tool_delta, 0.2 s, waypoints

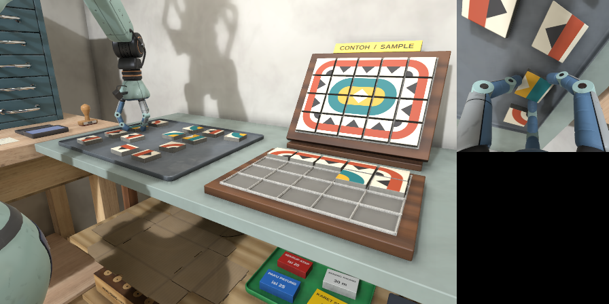R -302 211 923, 0 100 0, -73 0 68, 48, tips 0 -28 145, 30 16 146, -30 16 146. Base. Camera 229, 0 31 95, 100 1 0

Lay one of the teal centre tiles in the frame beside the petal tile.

R500499496500500501485t500518492i472487488m529487487 B500500500
